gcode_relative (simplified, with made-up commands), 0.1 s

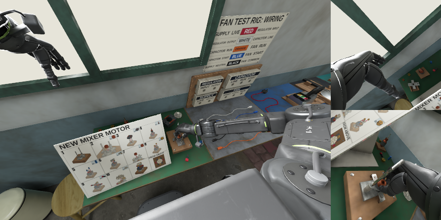R 406 -203 869, 12 13 -98, 73 66 18, 12, tips 13 26 104, 20 52 105, 5 49 105, -9 36 47, -18 35 43. L 499 177 1287, 0 0 -100, -100 0 0, 81, tips 13 10 103, 18 -89 104, 3 -90 105, -11 -90 102, -24 -88 86. Base. Camera 128 -25 1459, 63 -20 -75, -31 -95 0

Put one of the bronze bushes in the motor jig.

T1 G91 G1 X-0.1 Y-0.6 Z-1.3 A-0.3 B-0.1 C0.0 S0.5
